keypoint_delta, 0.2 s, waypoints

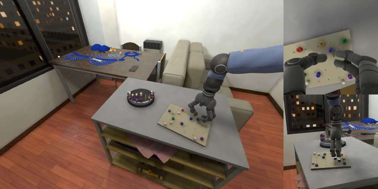R 356 571 505, 1 100 1, 64 0 -77, 19, tips 0 -22 159, 15 20 161, -15 20 160. Base. Camera 623, 0 61 79, 100 1 0

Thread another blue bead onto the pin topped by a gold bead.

R500513499505499497499499503t500500500i500501500m500500500
